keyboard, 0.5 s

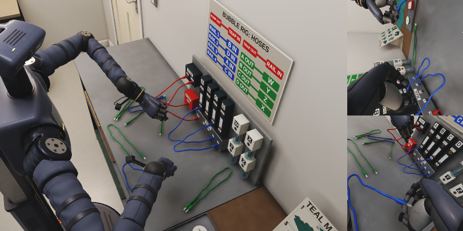R -56 1010 669, -14 99 6, 43 1 90, 0, tips 18 36 106, 19 56 108, 7 45 63, -10 43 56, -22 42 51. L -42 971 969, 66 68 32, -43 0 90, 11, tips 15 -28 124, 15 -66 125, 6 -43 74, -10 -40 66, -22 -39 60. Base. Camera 1157, 0 71 71, 100 0 0

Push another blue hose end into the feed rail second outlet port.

R> d3 w20 q20
